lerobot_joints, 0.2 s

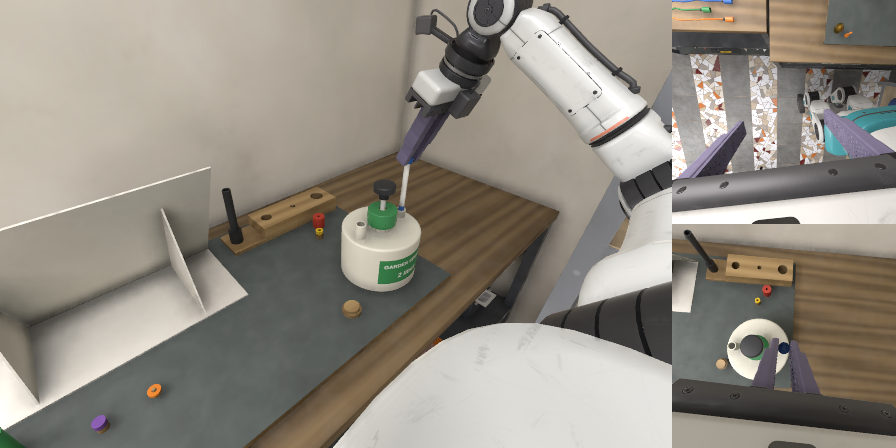R joints 125 100 -90 98 84 -100 11, 376 -604 258, 41 -10 -91, -25 -97 0, 18. L joints 20 120 26 117 -39 112 -140, 230 340 371, 0 0 -100, 0 -100 0, 128. Torso joints 377. Base. Head -51 35. Camera 125 -69 504, 51 -64 -57, -78 -62 0
{"right_j1.pos": 124.6, "right_j2.pos": 99.8, "right_j3.pos": -90.2, "right_j4.pos": 98.3, "right_j5.pos": 83.7, "right_j6.pos": -99.8, "right_j7.pos": 10.8, "right_grip.pos": 14, "left_j1.pos": 19.6, "left_j2.pos": 120.5, "left_j3.pos": 26.4, "left_j4.pos": 116.8, "left_j5.pos": -38.6, "left_j6.pos": 111.9, "left_j7.pos": -140.4, "left_grip.pos": 100, "t1.pos": 377.3, "forward.pos": 0.0, "left.pos": 0.0, "turn_left.pos": 0.0, "pan.pos": -51.5, "tilt.pos": 35.0}

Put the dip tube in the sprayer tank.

{"right_j1.pos": 122.9, "right_j2.pos": 101.7, "right_j3.pos": -91.7, "right_j4.pos": 99.9, "right_j5.pos": 83.5, "right_j6.pos": -96.6, "right_j7.pos": 10.9, "right_grip.pos": 11, "left_j1.pos": 19.6, "left_j2.pos": 120.5, "left_j3.pos": 26.4, "left_j4.pos": 116.8, "left_j5.pos": -38.6, "left_j6.pos": 111.9, "left_j7.pos": -140.4, "left_grip.pos": 100, "t1.pos": 377.3, "forward.pos": 0.0, "left.pos": 0.0, "turn_left.pos": 0.0, "pan.pos": -51.5, "tilt.pos": 35.0}
